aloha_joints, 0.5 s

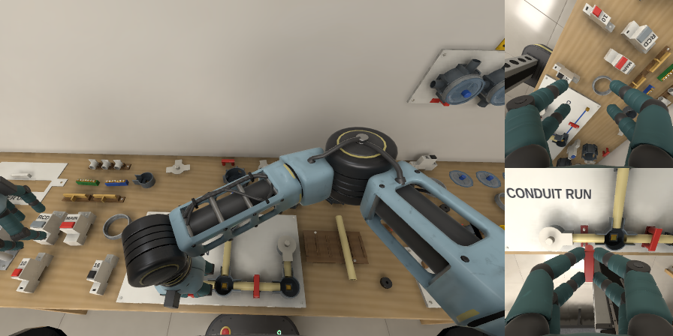R joints 80 -11 -99 105 79 -86 -152, 216 130 974, 0 -1 -100, 0 -100 1, 7, tips 19 -11 131, 19 12 131, -19 12 131, -19 -11 131. L joints 67 113 -67 128 -82 85 48, 301 446 1070, 0 0 -100, 85 53 0, 51, tips 18 33 131, 19 -33 131, -19 -33 131, -19 33 131. Torso joints 783. Base. Head 0 52. Camera 130 7 1476, 61 0 -79, 0 -100 1
[1.162, 1.973, -1.174, 2.232, -1.439, 1.489, 0.838, 0.45, 0.018, 0.033, 0.131, 0.019, -0.033, 0.131, -0.019, -0.033, 0.131, -0.019, 0.033, 0.131, 1.393, -0.192, -1.721, 1.841, 1.372, -1.509, -2.656, 0.06, 0.019, -0.011, 0.131, 0.019, 0.012, 0.131, -0.019, 0.012, 0.131, -0.019, -0.011, 0.131, 0.783, 0.000, 0.000, 0.000, -0.001, 0.909]

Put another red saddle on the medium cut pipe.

[1.162, 1.974, -1.176, 2.229, -1.439, 1.486, 0.834, 0.46, 0.018, 0.033, 0.131, 0.019, -0.034, 0.131, -0.019, -0.033, 0.131, -0.019, 0.033, 0.130, 1.392, -0.196, -1.721, 1.836, 1.373, -1.509, -2.658, 0.00, 0.020, 0.004, 0.125, 0.018, -0.013, 0.118, -0.020, -0.012, 0.118, -0.020, 0.012, 0.119, 0.783, 0.005, 0.013, -0.018, -0.001, 0.908]
